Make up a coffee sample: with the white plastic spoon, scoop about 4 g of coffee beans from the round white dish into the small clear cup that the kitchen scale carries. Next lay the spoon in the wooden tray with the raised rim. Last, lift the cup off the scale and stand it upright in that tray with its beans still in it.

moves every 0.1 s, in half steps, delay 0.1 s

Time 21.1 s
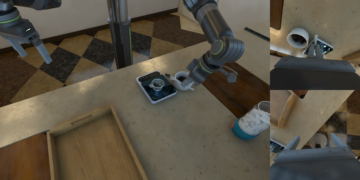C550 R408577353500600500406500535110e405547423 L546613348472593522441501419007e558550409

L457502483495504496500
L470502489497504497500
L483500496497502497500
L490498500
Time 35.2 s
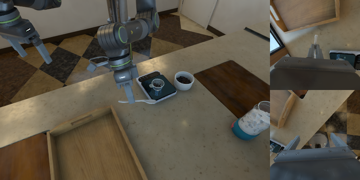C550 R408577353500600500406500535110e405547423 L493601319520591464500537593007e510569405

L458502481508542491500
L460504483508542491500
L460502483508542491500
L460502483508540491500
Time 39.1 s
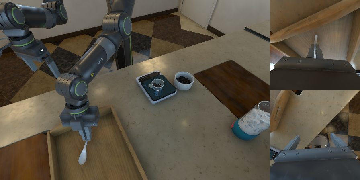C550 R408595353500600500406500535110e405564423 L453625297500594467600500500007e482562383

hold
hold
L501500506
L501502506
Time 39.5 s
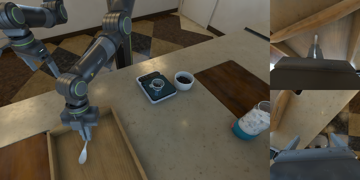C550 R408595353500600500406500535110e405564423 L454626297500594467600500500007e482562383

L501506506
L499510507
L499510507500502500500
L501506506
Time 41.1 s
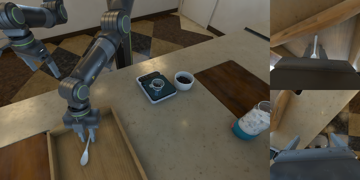C550 R408595353500600500406500535110e405564423 L454629297499594467600500499026e481561382

L499484507
L501472508500498500504
L504456508500496500500
L504444508500494503523
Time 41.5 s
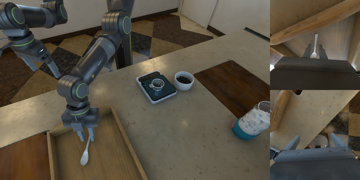C550 R408595353500600500406500535110e405564423 L454625298500594467600501500026e483563383

L507448511501486506500
L510460513500476510540
L514476517501466514532
L516486518502460517526
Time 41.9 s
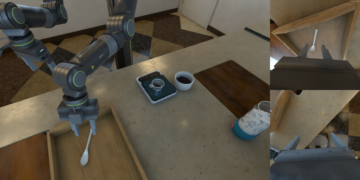C550 R408595353500600500406500535110e405564423 L455616299498594467599507514061e487567385

L517490517500458518500
L518490520500458518500
L518490520502458517500
L519490518502458517500
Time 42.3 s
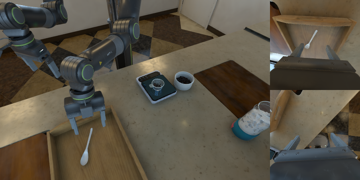C550 R408595353500600500406500535110e405564423 L460614303496594467587520545080e492572388

L518490520502458520500
L518490520502456520500
L518490520503456518500
L519490521503456518500
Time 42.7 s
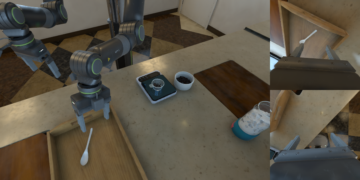C550 R408595353500600500406500535110e405564423 L464612306493594467564530571080e497576391

L520490519503454518500
L520492519502454520500
L519490521504454521500
L521490522505454519500
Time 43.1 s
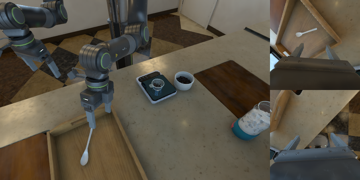C550 R408595353500600500406500535110e405564423 L468610310491594466530535589080e503579394

L522490521504452521500
L522492521504452521500
L522490521505454519500
L521490522506454521500
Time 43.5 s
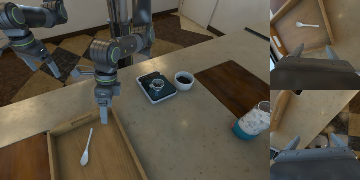C550 R408595353500600500406500535110e405564423 L474609314489593465491534594080e509581397

L521492522505452522500
L522492521505452522500
L523492522506452521500
L523492522506452521500
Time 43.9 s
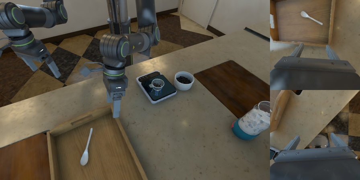C550 R408595353500600500406500535110e405564423 L479607318486592465452525584080e516583400

L522494523508452522500
L522494523508452522500
L522494523508452522500
L523494522508452522500
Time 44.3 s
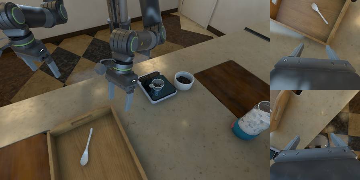C550 R408595353500600500406500535110e405564423 L484606323484592464422510561080e523584404

L523496522508452522500
L525496523509452520500
L524494525509452520500
L524496525509452523500
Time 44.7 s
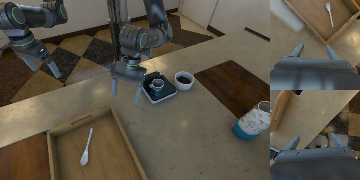C550 R408595353500600500406500535110e405564423 L490605327483592464404493528080e531584407

L524498525509452523500
L525498523511452522500
L525498523514452521500
L524498525514452521500
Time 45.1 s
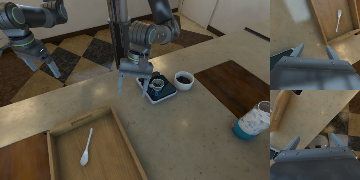C550 R408595353500600500406500535110e405564423 L495605332480591464404475491080e540582411

L525500526514452521500
L525500526514454521500
L525500526514454521500
L524500525514454521500
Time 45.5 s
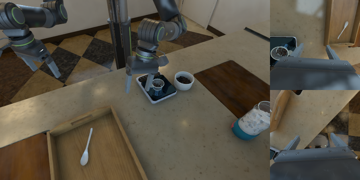C550 R408595353500600500406500535110e405564423 L501606337478592467419464454080e549580416

L525502526515454520500
L525502526516454518500
L525502526516454518500
L524502525519454518500
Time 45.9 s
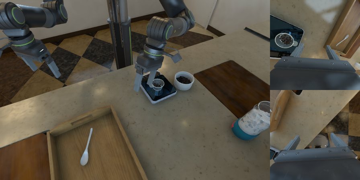C550 R408595353500600500406500535110e405564423 L507606342476592469446461425080e558576420

L525502526519456518500
L525502523517456517500
L524504525519458515500
L523504526519458515500
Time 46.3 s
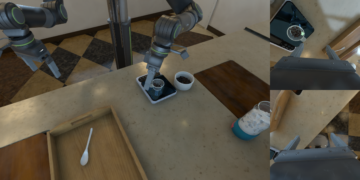C550 R408595353500600500406500535110e405564423 L512607347473593473481468407080e565570424

L524504525520458514500
L524504525521460512500
L524504525521460512500
L522504523520460511500
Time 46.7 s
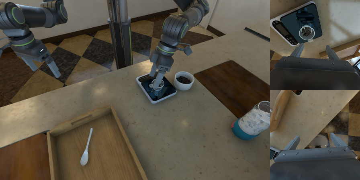C550 R408595353500600500406500535110e405564423 L518609352471594479514483403080e571565427

L521502522518464510500
L516502521516468508500
L513500516512476505500
L507500511507486504500
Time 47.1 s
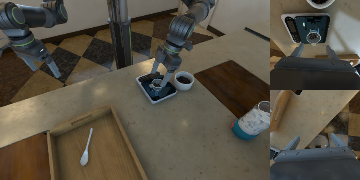C550 R408595353500600500406500535110e405564423 L522610356470594484540497409080e575561429

hold
L500498503
L500498503500500500500
hold
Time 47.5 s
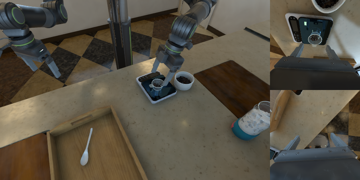C550 R408595353500600500406500535110e405564423 L523610357469594485544500410080e576560429

hold
hold
L499500502
L497500500
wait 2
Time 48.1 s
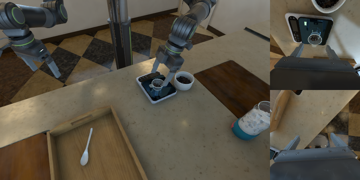C550 R408595353500600500406500535110e405564423 L523610357469594485544500410080e575561429

hold
L500504503500500500497
L499512504
L497522503
L497530503
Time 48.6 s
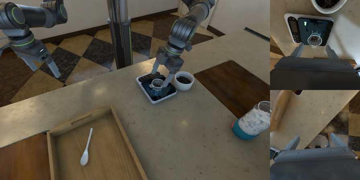C550 R408595353500600500406500535110e405564423 L523614357469594485544500410076e574563430

L497532503498500499496
L496532505
L497524503500500500496
L500516503
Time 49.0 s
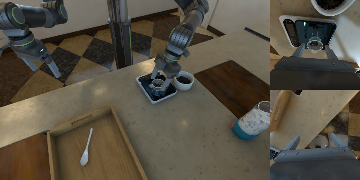C550 R408595353500600500406500535110e405564423 L523621357469594485544500410069e570569432

L500506503500500500496
hold
hold
L497498503498500499496
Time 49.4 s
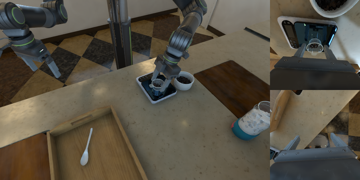C550 R408595353500600500406500535110e405564423 L523622357469594485544500410065e570569432

hold
L497498503500500500496
hold
L500496503500500500496
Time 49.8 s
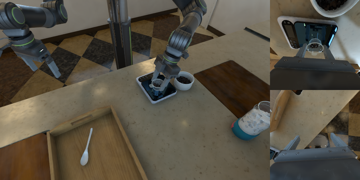C550 R408595353500600500406500535110e405564423 L522622357469594485544500410057e570570432

hold
L499498502500500500496
hold
L499498502500500500496
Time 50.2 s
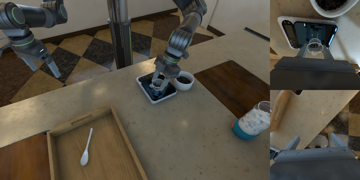C550 R408595353500600500406500535110e405564423 L522622357469594485544500410052e570570432

L500498503500500500505
hold
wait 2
L497490503
L497482503
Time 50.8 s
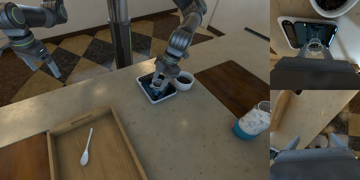C550 R408595353500600500406500535110e405564423 L523622357469594485544500410051e570569432

L496474499
L492468494
L484470485
L475476477
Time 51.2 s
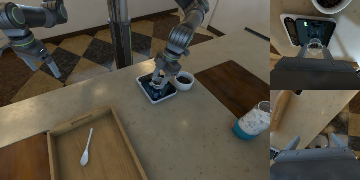C550 R408595354500600500406500535110e405564423 L521616356469594485544500410051e570567429

L467480471
L462480464
L457482457498500499500
L453482454
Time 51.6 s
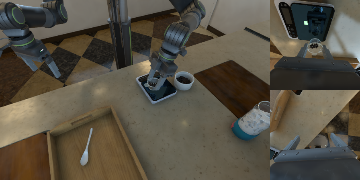C550 R408595353500600500406500535110e405564423 L514612348469594485544500410051e561572420

L451484449
L446486446
L442488442
L440492438
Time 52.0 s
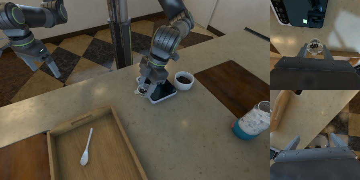C550 R408595353500600500406500535110e405564423 L503609335470594485544500410051e545577407

L438496437
L438500437
L443504440
L445508444
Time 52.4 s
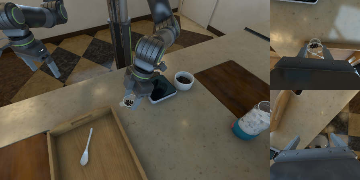C550 R408595353500600500406500535110e405564423 L489609321470594486544500410051e527575395

L449512448
L452514451
L457514455
L459514459
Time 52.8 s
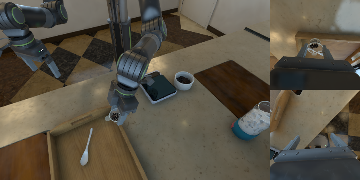C550 R408595353500600500406500535110e405565423 L478613309470594486544500410051e513570386

L465514464497498500500
L472516472
L481524482
L488532490
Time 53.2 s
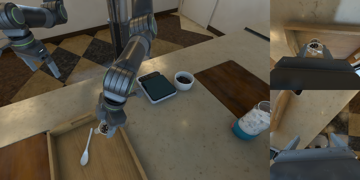C550 R408595353500600500406500535110e405565423 L471617301469594485544500410051e504564381

L495534496
L499530502
L501522506
L499512507
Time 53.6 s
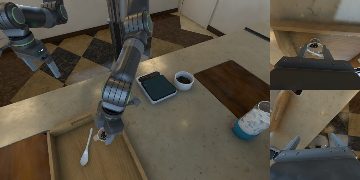C550 R408595353500600500406500535110e405565423 L470625299469594485544500410051e501561379

hold
L499498504
L499496504
hold
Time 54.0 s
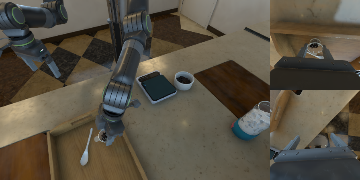C550 R408595353500600500406500535110e405565423 L470626299469594484544499410051e501561379

hold
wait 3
L501494508
hold
L501496508
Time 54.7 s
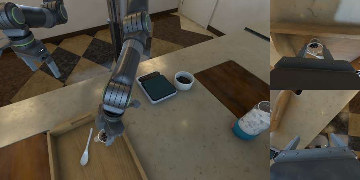C550 R408595353500600500406500535110e405565423 L470626299470594484544499410051e501562380

hold
hold
L499496504500500500524
hold
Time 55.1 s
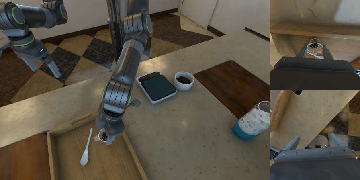C550 R408595353500600500406500535110e405565423 L470626299470594484544499410051e501562380

hold
hold
hold
L499496507
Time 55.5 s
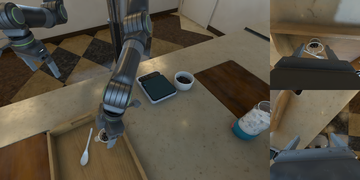C550 R408595353500600500406500535110e405565423 L470626299469594484544500410075e501562380

L499494507
L499490507
L499482507500500500504
L498468506
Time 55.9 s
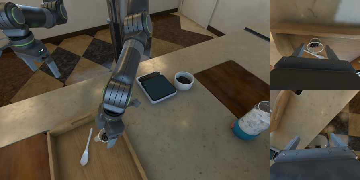C550 R408595353500600500406500535110e405565423 L470625300470594484544500410075e502563380

L499452504500502500505
L499434504
L498424506
L499420504
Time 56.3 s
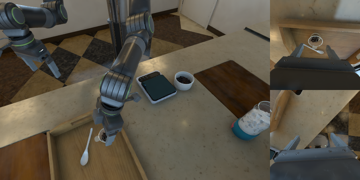C550 R408595353500600500406500535110e405565423 L470614300469594485544499410080e505562380

L499426504
L499442504
L499464504
L499482504
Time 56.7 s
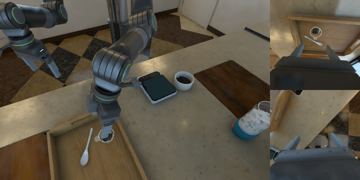C550 R408595353500600500406500535110e405565423 L470600300469594485544499410080e506560378

hold
hold
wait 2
L499498502
L497498500
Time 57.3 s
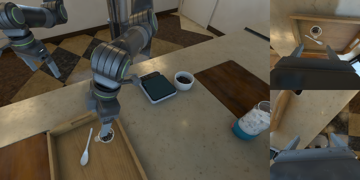C550 R408595353500600500406500535110e405565423 L470599300469594485544500410080e506560378

hold
hold
L499498504
hold
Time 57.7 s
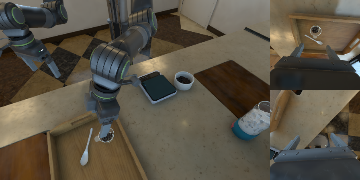C550 R408595353500600500406500535110e405565423 L469599299469594485544500410080e506559378

hold
hold
hold
hold
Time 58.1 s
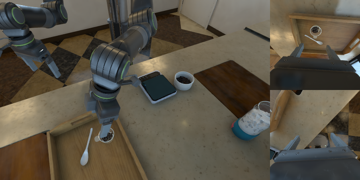C550 R408595353500600500406500535110e405565423 L469599299469594485544500410080e506559378

hold
hold
hold
hold
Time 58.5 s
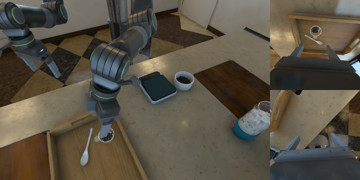C550 R408595353500600500406500535110e405565423 L469599299469594485544500410080e506559378

done
